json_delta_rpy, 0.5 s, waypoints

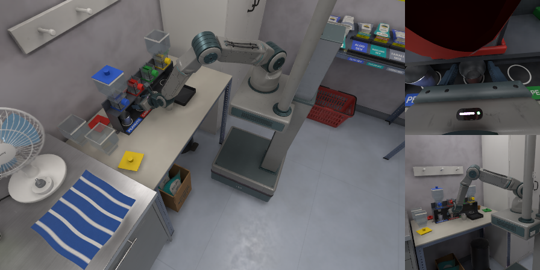R 654 339 45, 87 -4 -49, -4 -100 0, 72. Base. Camera -49 995 940, 26 -54 -80, -90 -43 0

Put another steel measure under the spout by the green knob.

{"arm": {"position": {"x": -73.8, "y": -6.4, "z": 21.7}, "rotation": {"roll": -0.1, "pitch": 1.0, "yaw": 3.2}, "grip": 0.73}}
